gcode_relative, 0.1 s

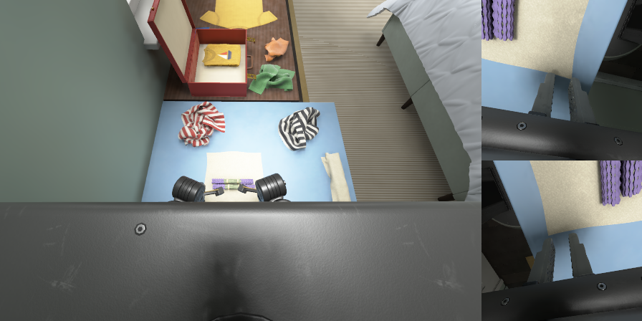R 271 -88 848, 0 0 -100, 100 0 0, 20. L 266 153 839, 0 0 -100, -100 1 0, 20. Base. Head 0 66. Camera 110 0 1617, 41 0 -91, 0 -100 0

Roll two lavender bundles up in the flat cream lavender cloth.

T1 G91 G1 X-0.7 Y3.3 Z-1.7
